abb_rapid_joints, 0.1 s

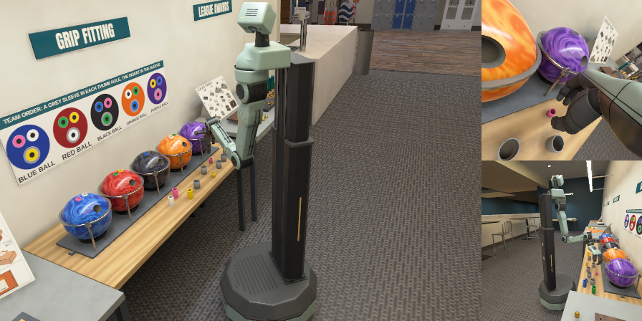R joints 76 10 101 -11 -74 19, 196 -558 110, 2 -4 -100, -9 -99 3, 39, tips 20 27 149, 31 85 150, 9 85 150, -13 48 80. Torso joints 660. Base. Camera 552 1426 1100, -24 -85 -48, -96 29 -4
MoveAbsJ [76.3,9.8,101.2,-11.3,-73.6,19.1], vmax, fine, tool0;
g_MoveTo 39.1;
Set_thumb [19.9,27.1,148.9];
Set_index [30.9,85.3,150.1];
Set_middle [8.5,85.4,149.5];
Set_ring [-13.2,48.4,79.7];
Set_torso [659.7];
Set_base [0.0,0.0,0.0];

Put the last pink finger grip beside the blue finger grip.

MoveAbsJ [78.9,12.1,92.3,-9.0,-67.8,15.3], vmax, fine, tool0;
g_MoveTo 39.4;
Set_thumb [19.8,27.2,148.9];
Set_index [30.9,85.5,150.0];
Set_ring [-13.1,48.4,79.8];
